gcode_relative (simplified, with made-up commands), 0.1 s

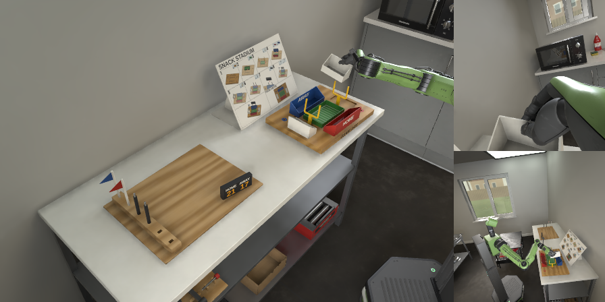R 447 -614 1102, 57 -58 -58, -60 -78 19, 0, tips 16 41 123, 21 53 125, 6 52 124, -12 49 121. Base. Camera 807 954 1917, 7 -76 -65, -100 -8 0

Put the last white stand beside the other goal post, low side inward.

G91 G1 X-6.0 Y-12.2 Z-3.0 A-1.3 B2.9 C-0.6 S0.6
